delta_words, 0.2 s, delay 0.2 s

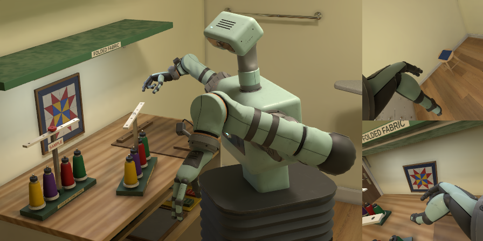R -151 664 2186, -46 56 -69, -83 0 55, 25, tips 12 13 105, 13 66 106, 5 37 63. L -2 554 1005, 0 100 0, 46 0 89, 81, tips 13 10 103, 18 -89 104, 3 -90 105. Base. Camera 948, -1 34 94, 100 3 0

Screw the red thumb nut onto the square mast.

R right 28 down 10 away 94 cw 14 open 1t500500500i500500500m500500500 L right 0 tipaway 0 B500500500
